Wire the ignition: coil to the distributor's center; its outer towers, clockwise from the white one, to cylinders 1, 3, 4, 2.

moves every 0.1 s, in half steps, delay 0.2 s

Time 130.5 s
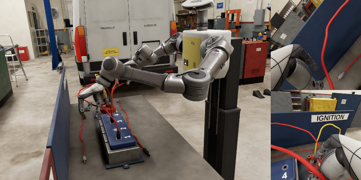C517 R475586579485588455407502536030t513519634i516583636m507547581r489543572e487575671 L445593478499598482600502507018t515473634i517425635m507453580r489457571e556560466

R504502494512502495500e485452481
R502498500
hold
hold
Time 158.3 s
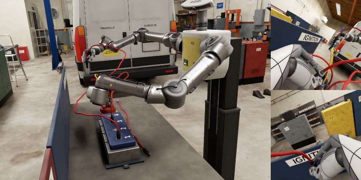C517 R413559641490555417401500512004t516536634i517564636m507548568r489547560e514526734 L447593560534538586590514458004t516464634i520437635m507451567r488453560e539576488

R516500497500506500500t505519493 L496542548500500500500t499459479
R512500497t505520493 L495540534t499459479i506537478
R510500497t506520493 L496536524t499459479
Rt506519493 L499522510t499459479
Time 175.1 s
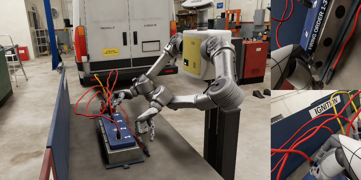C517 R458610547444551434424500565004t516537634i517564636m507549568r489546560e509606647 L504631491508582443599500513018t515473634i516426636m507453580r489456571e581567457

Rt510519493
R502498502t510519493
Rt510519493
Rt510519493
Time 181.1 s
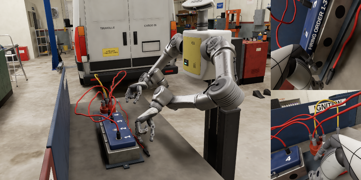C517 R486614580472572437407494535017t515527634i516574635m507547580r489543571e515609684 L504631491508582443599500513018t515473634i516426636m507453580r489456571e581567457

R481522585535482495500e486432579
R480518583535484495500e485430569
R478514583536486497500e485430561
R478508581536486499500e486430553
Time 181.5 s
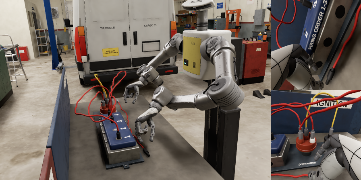C517 R483621598483587453402491519018t515527634i516574635m507547580r489543571e513596703 L504631491508582443599500513018t515473634i516426636m507453580r489456571e581567457

R478504581536488499500
R476502578538488497500
R476498576538488499500
R476496576538488499500e490436527
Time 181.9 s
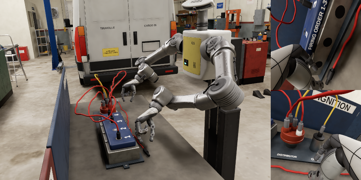C517 R478624616488596475401490507018t515527634i516574635m507547580r489543571e511582715 L504631491508582443599500513018t515473634i516426636m507453580r489456571e581567457

R476496576538490499500e490438525
R474498574538490499500e492446519
R472500572538490501500e497454518
R470500572538488501500
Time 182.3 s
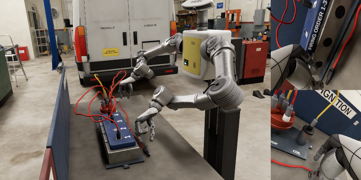C517 R473624633490600502401490496018t515527634i516574635m507547580r489543571e509569722 L504631491508582443599500513018t515473634i516426636m507453580r489456571e581567457

R470502572538488499500
R470506572538490499500
R469510568536490501500
R469514562534490501500
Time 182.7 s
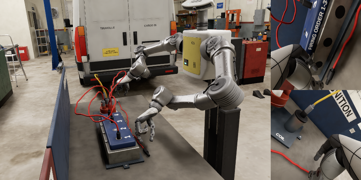C517 R466625649489595528401493485018t515527634i516574635m507547580r489543571e509560726 L504631491508582443599500513018t515473634i516426636m507453580r489456571e581567457

R472520556530492500500e496490500
R479530541522494500500e494500496
R488534525514496501500
R495522512508498501500
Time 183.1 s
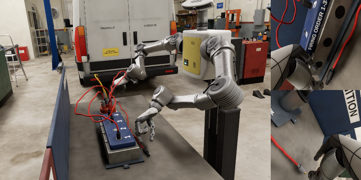C517 R460628664487586550403498477018t515527634i516574635m507547580r489543571e509557727 L504631491508582443599500513018t515473634i516426636m507453580r489456571e581567457

hold
hold
R504498500
hold
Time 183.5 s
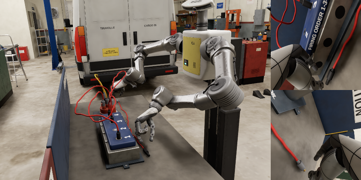C517 R457632667486582556403500475018t515527634i516574635m507547580r489543571e509558727 L504631491508582443599500513018t515473634i516426636m507453580r489456571e581567457

hold
hold
R502498498
hold
hold
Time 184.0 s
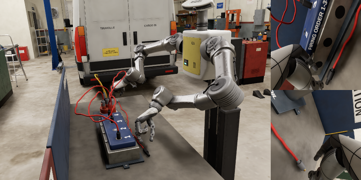C517 R458632667486582555403500475018t515527634i516574635m507547580r489543572e509558727 L504631491508582443599500513018t515473634i516426636m507453580r489456571e581567457

hold
R502522500 L498522500498502500500t500498500i500503500e494506504
R500544500 L492546497498504500500t501492498i501509498m500500499r500500499
R500550500 L492554497500504500500t500498500i500502500m499500500r500500501
R500542502 L496546498
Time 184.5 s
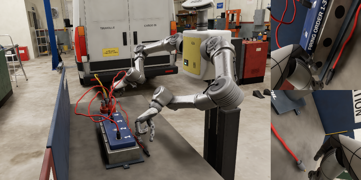C517 R458634667486582555403500475018t515527634i516574635m507547580r489543572e509559726 L504633491507582443599500513017t515473634i516426636m507453580r489456571e581567457

R504532502 L500534500500502502500m500500501r500500501
R504522500 L502526500
R502510500
hold
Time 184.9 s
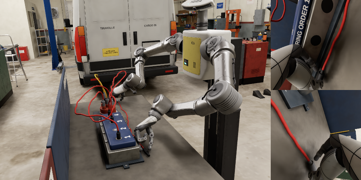C517 R457643667486582556403500475018t515527634i516574635m507547580r489543572e510565725 L503643490506582443599500511013t515471634i517429636m506453580r489456572e581573459

L500502500i499497500
Rt500502500i500499500 Lt501497500i500501500
Rt501505500i500495500 Lt501494500i500503500
hold
Rt501505500i501495500 Lt501493499i500504500
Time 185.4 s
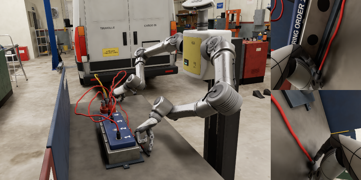C517 R458644667485582555403499475017t515527634i516574635m507547580r489543572e510566724 L503644490506582442599501511013t515471634i516431635m507453580r489456572e581574460

Rt501505500i501494500 Lt501492499i500504500
Ri501493500 Li500505500
R502504500t501505500i501493500 Lt500498499i500502499
Rt501505500i501491499 L502502498t502484495i503516494m500500498r500500498
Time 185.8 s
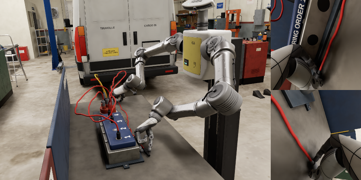C517 R457644667485582555403499475012t515531634i516571636m507547580r489543572e510566724 L503644490506582442599500511007t516467635i517434636m507453580r489456572e581573460

Rt501505500i502490499 Lt504469487i506530486m500500497r500500497
Rt501505500i501490499 Lt505459480i508537479m500500496r500500497
Rt501509497i502488496r500500499 Lt505459480i507535480m500500496r500500497
Rt503524490i505474488m500500497r500500497 Lt505459479m500500497r500500497
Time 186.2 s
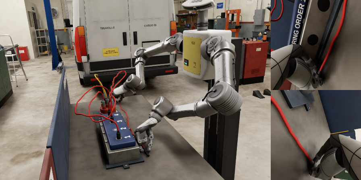C517 R457644667485582555403499475006t516535635i516567637m507547580r489543572e510566724 L503644490506582442599501511004t516466634i517437635m507453578r489456570e581573460

Rt505538481i508461479 Lt505459480m500500497r500500497
Rt506541479i509459477m500500496r500500497 Lt505460480i507535480m500500497r500500497
Rt505540479m500500497r500500497 Lt505460480m500500497r500499497e494494500
Rt505539480m500500497r500500497 Lt505460480m500500497r500499497e484484499
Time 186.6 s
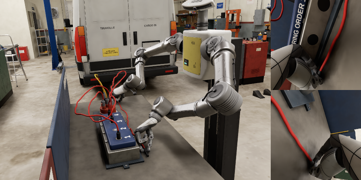C517 R457644667485582555403499475003t516537634i517564636m507547578r489543569e510566724 L503644490506582442599501511003t516465634i518438634m507453574r489456566e581573460

Rt505539480i509459477m500500497r500500497 Lt505460480m500500497r500499497e478474496
R504502502t505538480m500500497r500501497 Lt505460480m500500497e476470496
R506488502498500498500t505538480m500500497r500501497 L504486502502500500500t505460480m500499498r500499498
R508468501496500498500t505538480m500500497r500501497 L508466507504500500500t505460480m500499498
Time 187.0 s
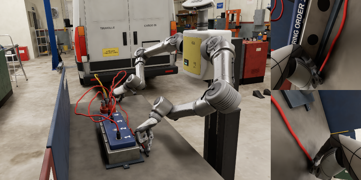C517 R457644667485582555403499475002t517538634i517565636m507548574r489543566e510566724 L503644490506581442599501511003t516465634i517438634m507453570r489455562e579570459

R516448499494500498500t504534484i508463481m500500497r500501497e501462516 L511448513508498503500t504465484i506531484r500499499
R524440498490500497500t503526489i506470487m500500497 L515442517510498505500t503472489i504524490m500499498r500499499
R530436496484500495500t501520493i504477491m500500497r500501498 L514440525516498505500t502480493i502516494
R536434497478500494500t502521492m500501497r500501499 L514438529519498508500t502481494
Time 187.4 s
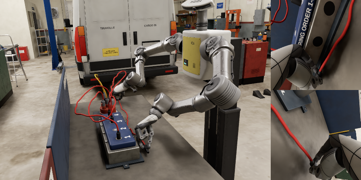C517 R458641667486583554403500475002t517538634i517565636m507548571r489544562e510562727 L503640491505583444599501511004t516465634i518438635m507452568r489454560e579565457

R538426501473500492500t502522492i505475490r500502499 L512434531523496510500t502481494
R536418503469500492500t503527489i506471487m499501500 L512434531529496510500t502480494m500500501
R530416506465500491500t503531486i506467484 L510436529531496512500t502480493
R523418510465500489500t504535484i507464482 L510442523529496512500t502480493
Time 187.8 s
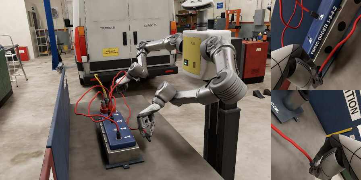C517 R465627666489590543403500475003t516537634i517565636m507548567r489546560e516550734 L506628497502589454599504513005t516465634i517437635m507451567r489453560e583559454

R515438507471500492500t505538481i508461479r500500501 L507456515523496510500t502480493
R508460505480500494500t505540480i508459477 L503474508516498505500t502480493
R502476502486500497500t505538480i508461478e514446501 L502486504510498503500t502480493
R500478502490500497500t503531486i506467484m500500499r500500499e503426492 L502488504508498503500t502480493
